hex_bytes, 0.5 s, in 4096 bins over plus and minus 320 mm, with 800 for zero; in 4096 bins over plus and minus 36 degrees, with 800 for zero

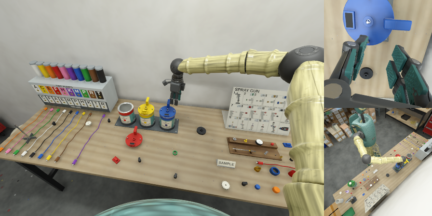R 86 588 703, 0 100 0, 38 0 92, 44. Base. Camera 817, 0 68 73, 100 0 0

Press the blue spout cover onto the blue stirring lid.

5D195385B81B7FF9599AA800800800
